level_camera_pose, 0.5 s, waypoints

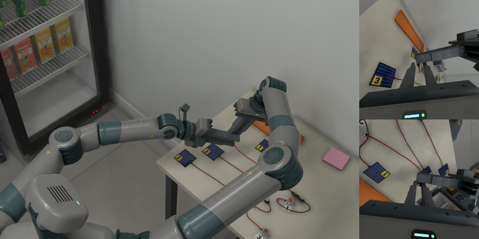R 232 1362 1129, -38 92 5, -92 -37 -9, 16. L 230 1372 1102, 92 39 10, 40 -91 -13, 26. Camera 1451, 2 75 66, 100 -3 0
R558840532462592505408463491016 L558843526592539510540409487026

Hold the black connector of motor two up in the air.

R558840532462592505408463491027 L558843526592539510540409487000
